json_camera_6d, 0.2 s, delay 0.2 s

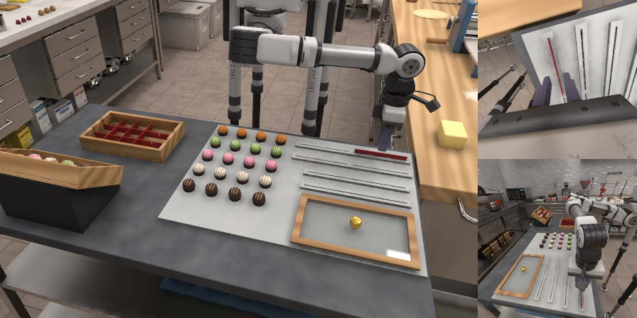R 377 -42 981, -1 81 59, -28 56 -78, 25. Base. Camera 603, 0 -81 -59
{"arm": {"position": [0.377, -0.042, 0.981], "rotation": [0.960, 0.175, -0.220, -0.281, 0.562, -0.778], "gripper": 0.025}, "base": [0.000, 0.000, 0.000]}

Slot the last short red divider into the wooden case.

{"arm": {"position": [0.380, -0.020, 0.997], "rotation": [0.960, 0.175, -0.220, -0.281, 0.563, -0.778], "gripper": 0.016}, "base": [0.000, 0.000, 0.000]}
